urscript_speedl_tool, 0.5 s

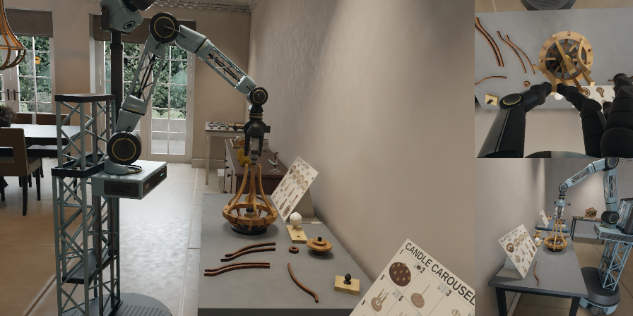R 91 325 1623, 1 100 -1, 0 1 100, 4, tips 0 -15 176, 30 113 166, 0 13 178, -30 112 166. Base. Camera 674, 1 20 98, 100 -5 0

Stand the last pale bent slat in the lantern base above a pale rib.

speedl(in_tool([-0.008, 0.031, 0.016, -0.02, 0.18, 0.00]), a=5)
rq_move(255)
set_thumb([0.000, 0.006, -0.002])
set_index([0.000, -0.024, 0.014])
set_middle([0.000, -0.008, -0.004])
set_ring([0.000, -0.024, 0.013])
set_base([0.000, 0.000, 0.000])
